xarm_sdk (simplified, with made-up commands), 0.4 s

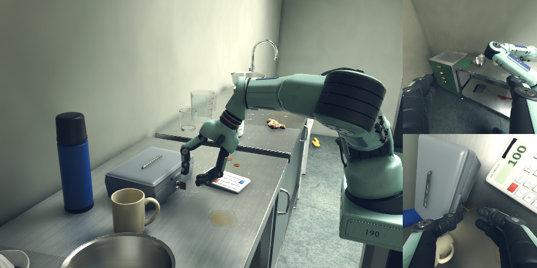R 215 -666 73, 18 -48 -86, -27 81 -51, 27, tips 0 -26 177, 15 24 178, -15 23 178. L 391 85 432, 46 -81 -36, -87 -49 1, 152, tips 0 92 177, 15 -91 178, -15 -91 178. Camera 1079 -315 516, -88 -34 -33, -36 93 2
right.set_servo_cartesian([214.5, -666.3, 73.3, -149.0, 1.1, -160.9])
right.set_gripper_position(152)
right.move_thumb(0.0, -25.9, 176.8)
right.move_index(15.2, 24.1, 178.2)
right.move_middle(-15.2, 23.4, 178.3)
left.set_servo_cartesian([391.0, 85.4, 432.4, 178.8, -68.7, -59.3])
left.set_gripper_position(850)
left.move_thumb(0.0, 92.0, 176.6)
left.move_index(15.2, -90.6, 178.0)
left.move_middle(-15.2, -90.6, 178.0)

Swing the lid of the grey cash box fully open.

right.set_servo_cartesian([199.5, -666.9, 76.5, -143.2, 0.2, -176.8])
right.set_gripper_position(149)
right.move_thumb(0.0, -25.9, 176.5)
right.move_index(15.2, 23.8, 178.0)
right.move_middle(-15.2, 23.5, 178.4)
left.set_servo_cartesian([390.9, 85.6, 432.4, 178.7, -68.7, -59.2])
